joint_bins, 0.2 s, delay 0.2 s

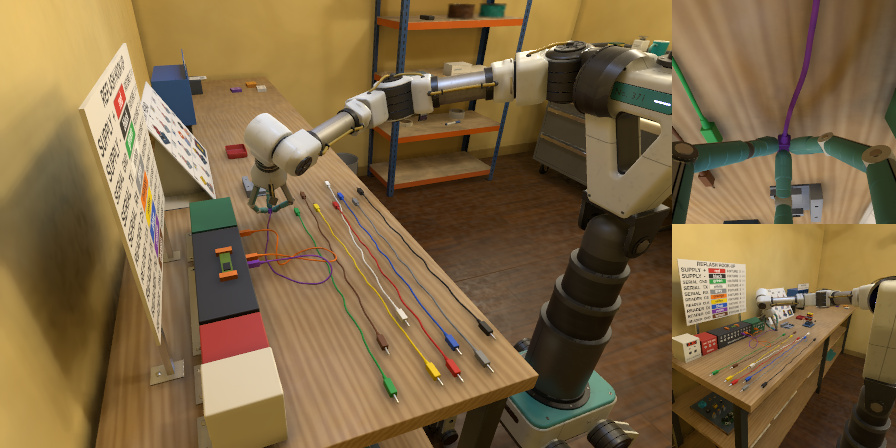R joints 79 38 -84 72 55 -103 69, 687 -447 34, -5 -52 -85, 81 -52 27, 5, tips 0 -12 198, 9 7 199, -4 2 197. Torso joints 316. Base. Camera 836 505 567, -28 -80 -53, -94 33 0

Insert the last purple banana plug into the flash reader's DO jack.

131 138 121 148 123 136 114 0 128 128 128 129 127 128 128 128 128 128 128 128 128
